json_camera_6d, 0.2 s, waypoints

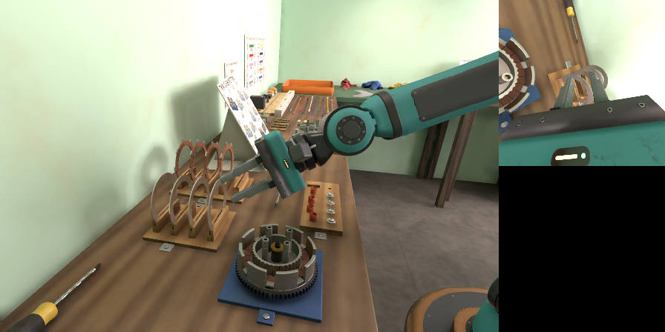R -31 39 536, -89 45 9, -46 -87 -18, 30. Camera 371, 1 -92 -39
{"arm": {"position": [-0.031, 0.039, 0.536], "rotation": [0.000, 0.200, -0.980, -0.456, -0.872, -0.178], "gripper": 0.030}}

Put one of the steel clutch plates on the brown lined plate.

{"arm": {"position": [-0.037, 0.032, 0.578], "rotation": [-0.198, 0.360, -0.912, -0.016, -0.931, -0.364], "gripper": 0.030}}
